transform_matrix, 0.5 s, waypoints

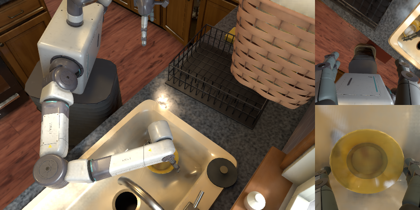R 515 -406 51, 2 3 -100, -83 55 0, 126, tips 0 -91 135, 12 89 137, -12 89 137. L 414 -38 430, 0 0 -100, 0 -100 0, 126, tips 0 75 145, 12 -74 147, -12 -74 147. Camera 551 -827 1050, -7 57 -82, 99 12 0
right matrix: -0.554 -0.832 0.023 0.515 -0.831 0.555 0.035 -0.406 -0.042 0.000 -0.999 0.051; gripper: 0.126; thumb: 0.000 -0.091 0.135; index: 0.012 0.089 0.137; middle: -0.012 0.089 0.137
left matrix: 1.000 0.000 -0.002 0.414 0.000 -1.000 0.003 -0.038 -0.002 -0.003 -1.000 0.430; gripper: 0.126; thumb: 0.000 0.075 0.145; index: 0.012 -0.074 0.147; middle: -0.012 -0.074 0.147

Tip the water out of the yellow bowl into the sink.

right matrix: -0.554 -0.832 0.024 0.515 -0.831 0.555 0.035 -0.406 -0.042 -0.001 -0.999 0.045; thumb: 0.000 -0.085 0.139; index: 0.012 0.084 0.140; middle: -0.012 0.078 0.145
